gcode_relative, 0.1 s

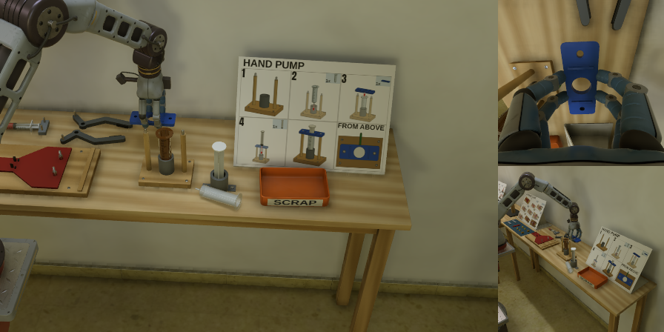R 813 -343 101, 0 0 -100, 100 -2 0, 41, tips 18 -28 146, 18 29 146, -18 29 146, -18 -28 146. Base. Camera -587 -608 1228, 73 0 -68, 3 -100 4

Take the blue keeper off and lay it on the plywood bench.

G91 G1 X-0.5 Y-0.4 Z-18.6 A0.0 B0.0 C0.0 S25.9
